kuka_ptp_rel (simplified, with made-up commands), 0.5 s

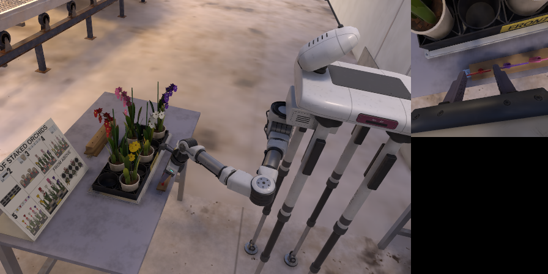R joints -88 83 95 120 113 68 -36, 704 187 70, 42 0 -91, 0 -100 0, 52. Torso joints 676. Base. Camera 448 1187 1107, 8 -79 -61, -97 -19 13

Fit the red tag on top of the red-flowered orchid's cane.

PTP_REL {A1 0.72, A2 -0.59, A3 0.80, A4 -1.10, A5 0.71, A6 -0.49, A7 0.16}
GRIP(41.7)
